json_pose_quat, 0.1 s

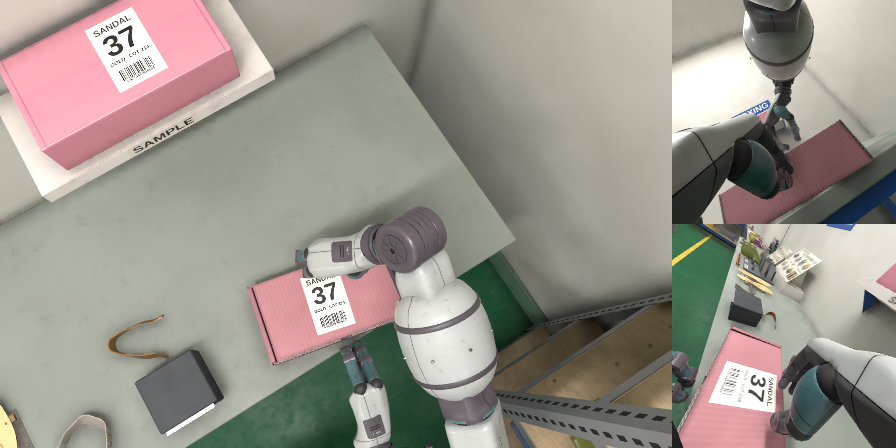R 556 -464 134, 5 -2 -100, 50 87 1, 37, tips 21 27 153, 30 85 154, 6 85 155. L 401 -427 55, 86 -16 -48, -47 9 -88, 0, tips 22 -50 153, 30 -65 155, 6 -64 154. Base. Camera 392 -375 1245, 21 -12 -97, -49 -87 0
{"right": {"position": [0.556, -0.464, 0.134], "rotation": [0.030, 0.256, 0.966, -0.005], "gripper": 0.037, "thumb": [0.021, 0.027, 0.153], "index": [0.030, 0.085, 0.154], "middle": [0.006, 0.085, 0.155]}, "left": {"position": [0.401, -0.427, 0.055], "rotation": [0.325, -0.549, 0.663, -0.393], "gripper": 0.000, "thumb": [0.022, -0.050, 0.153], "index": [0.030, -0.065, 0.155], "middle": [0.006, -0.064, 0.154]}, "base": [0.000, 0.000, 0.000]}

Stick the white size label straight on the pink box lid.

{"right": {"position": [0.567, -0.456, 0.139], "rotation": [0.046, 0.303, 0.952, 0.008], "gripper": 0.029, "thumb": [0.021, 0.032, 0.153], "index": [0.030, 0.080, 0.154], "middle": [0.006, 0.080, 0.155]}, "left": {"position": [0.408, -0.430, 0.046], "rotation": [0.332, -0.549, 0.658, -0.394], "thumb": [0.024, -0.070, 0.145], "index": [0.029, -0.051, 0.149], "middle": [0.006, -0.058, 0.151]}}
